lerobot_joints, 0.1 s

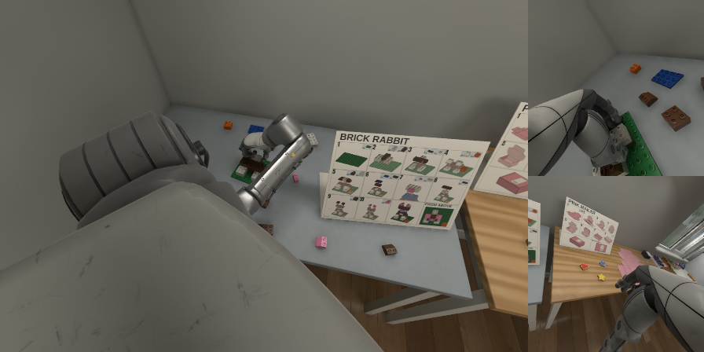R joints 23 46 -3 126 40 -100 34, 588 -382 355, 0 0 -100, 100 -2 0, 104, tips 9 -10 133, 25 112 135, 7 113 135, -11 113 131. L joints 7 11 16 88 -28 -106 98, 410 560 48, -1 1 -100, 51 -86 -1, 42, tips 14 -22 134, 25 -80 135, 7 -80 135, -11 -43 71. Torso joints 828. Base. Head 55 55. Camera 96 59 766, 33 47 -82, 82 -57 0
{"right_j1.pos": 23.0, "right_j2.pos": 46.5, "right_j3.pos": -3.5, "right_j4.pos": 125.6, "right_j5.pos": 40.4, "right_j6.pos": -100.0, "right_j7.pos": 33.9, "right_grip.pos": 100, "right_thumb_x.pos": 8.7, "right_thumb_y.pos": -10.2, "right_thumb_z.pos": 133.0, "right_index_x.pos": 24.9, "right_index_y.pos": 112.3, "right_index_z.pos": 134.9, "right_middle_x.pos": 6.5, "right_middle_y.pos": 112.7, "right_middle_z.pos": 135.3, "right_ring_x.pos": -11.4, "right_ring_y.pos": 113.1, "right_ring_z.pos": 131.3, "left_j1.pos": 7.0, "left_j2.pos": 11.4, "left_j3.pos": 16.4, "left_j4.pos": 88.2, "left_j5.pos": -28.3, "left_j6.pos": -106.2, "left_j7.pos": 98.1, "left_grip.pos": 41, "left_thumb_x.pos": 13.9, "left_thumb_y.pos": -21.7, "left_thumb_z.pos": 133.6, "left_index_x.pos": 25.4, "left_index_y.pos": -79.9, "left_index_z.pos": 135.3, "left_middle_x.pos": 6.9, "left_middle_y.pos": -80.0, "left_middle_z.pos": 135.3, "left_ring_x.pos": -10.8, "left_ring_y.pos": -43.2, "left_ring_z.pos": 71.1, "t1.pos": 828.4, "forward.pos": 0.0, "left.pos": 0.0, "turn_left.pos": 0.0, "pan.pos": 54.9, "tilt.pos": 55.0}

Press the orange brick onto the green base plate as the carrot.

{"right_j1.pos": 23.0, "right_j2.pos": 46.5, "right_j3.pos": -3.5, "right_j4.pos": 125.6, "right_j5.pos": 40.4, "right_j6.pos": -100.0, "right_j7.pos": 33.9, "right_grip.pos": 100, "right_thumb_x.pos": 8.7, "right_thumb_y.pos": -10.2, "right_thumb_z.pos": 133.0, "right_index_x.pos": 24.9, "right_index_y.pos": 112.2, "right_index_z.pos": 134.9, "right_middle_x.pos": 6.5, "right_middle_y.pos": 112.7, "right_middle_z.pos": 135.4, "right_ring_x.pos": -11.4, "right_ring_y.pos": 113.1, "right_ring_z.pos": 131.4, "left_j1.pos": 7.2, "left_j2.pos": 11.5, "left_j3.pos": 16.6, "left_j4.pos": 89.6, "left_j5.pos": -28.5, "left_j6.pos": -107.5, "left_j7.pos": 97.1, "left_grip.pos": 41, "left_thumb_x.pos": 13.7, "left_thumb_y.pos": -21.8, "left_thumb_z.pos": 133.6, "left_index_x.pos": 25.4, "left_index_y.pos": -80.0, "left_index_z.pos": 135.2, "left_middle_x.pos": 6.8, "left_middle_y.pos": -80.0, "left_middle_z.pos": 135.3, "left_ring_x.pos": -10.8, "left_ring_y.pos": -43.2, "left_ring_z.pos": 70.7, "t1.pos": 828.5, "forward.pos": 0.1, "left.pos": -0.1, "turn_left.pos": 0.0, "pan.pos": 54.9, "tilt.pos": 55.0}
